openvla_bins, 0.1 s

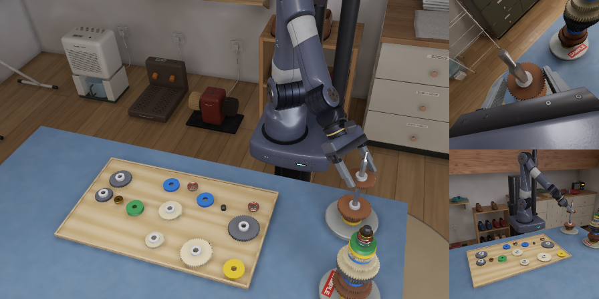R 358 68 1109, 47 88 4, -80 44 -41, 74. Base. Camera 1017, -6 -73 -68

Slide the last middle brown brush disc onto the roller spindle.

129 138 137 128 128 128 148 128 128 128
